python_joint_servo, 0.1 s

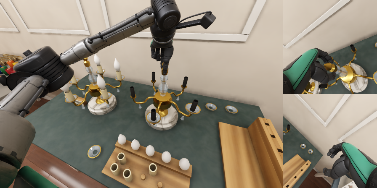R joints 138 61 -94 84 98 -86 13, 541 -329 466, 1 0 -100, 98 20 1, 41, tips 15 19 124, 23 75 125, 6 75 125, -10 40 66, -22 39 60. L joints 100 38 -71 103 58 -99 72, 561 119 304, 1 0 -100, -97 -26 -1, 30, tips 15 -24 124, 24 -69 126, 6 -69 125, -10 -40 64, -22 -40 58. Torso joints 220. Base. Head 23 32. Camera 150 35 519, 69 33 -64, 38 -92 -6
right.servo_j([2.414, 1.072, -1.643, 1.467, 1.707, -1.495, 0.224])
right.gripper.move(0.041)
right.move_thumb(0.015, 0.019, 0.124)
right.move_index(0.023, 0.075, 0.125)
right.move_middle(0.006, 0.075, 0.125)
right.move_ring(-0.010, 0.040, 0.066)
right.move_little(-0.022, 0.039, 0.060)
left.servo_j([1.744, 0.660, -1.243, 1.794, 1.012, -1.736, 1.254])
left.gripper.move(0.030)
left.move_thumb(0.015, -0.024, 0.124)
left.move_index(0.024, -0.069, 0.126)
left.move_middle(0.006, -0.069, 0.125)
left.move_ring(-0.010, -0.040, 0.064)
left.move_little(-0.022, -0.040, 0.058)
torso.move(0.220)
base.move(0.000, 0.000, 0.000)
head.move(0.399, 0.556)

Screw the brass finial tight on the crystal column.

right.gripper.move(0.042)
right.move_little(-0.021, 0.039, 0.060)
left.servo_j([1.743, 0.662, -1.241, 1.794, 1.019, -1.735, 1.247])
left.gripper.move(0.022)
left.move_thumb(0.015, -0.028, 0.124)
left.move_index(0.024, -0.064, 0.126)
left.move_middle(0.007, -0.065, 0.125)
left.move_ring(-0.010, -0.040, 0.066)
left.move_little(-0.021, -0.039, 0.060)
